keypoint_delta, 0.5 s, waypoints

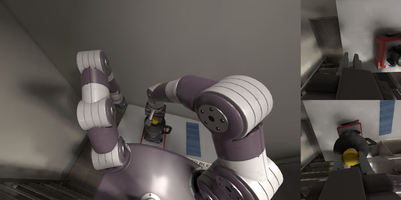R 25 569 285, 0 100 0, 98 0 -19, 46. L -208 714 430, 0 100 0, 87 0 -50, 17. Base. Camera 965, 0 81 59, 100 0 0

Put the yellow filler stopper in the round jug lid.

R500512499510500498491501502 L500500499 B500500500
